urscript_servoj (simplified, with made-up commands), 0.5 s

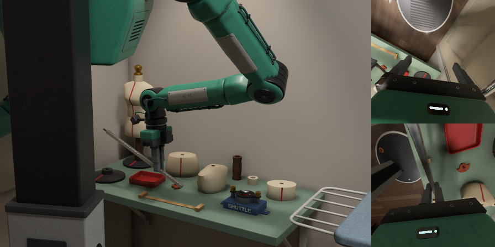R joints 37 30 -83 99 -134 84 3, 397 -111 100, -10 -8 -99, 93 -37 -6, 9. L joints -17 3 -23 129 -4 -111 22, 297 135 198, 0 0 -100, 0 100 0, 110. Torso joints 898. Base. Camera -1189 -468 659, 95 16 -25, 17 -99 1
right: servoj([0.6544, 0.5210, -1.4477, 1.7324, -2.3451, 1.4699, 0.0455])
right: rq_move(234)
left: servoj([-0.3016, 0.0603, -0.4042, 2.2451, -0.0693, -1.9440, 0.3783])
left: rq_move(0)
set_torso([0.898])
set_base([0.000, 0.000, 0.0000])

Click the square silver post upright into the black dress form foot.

right: servoj([0.6178, 0.5236, -1.3447, 1.7534, -2.3550, 1.1594, -0.0055])
right: rq_move(255)
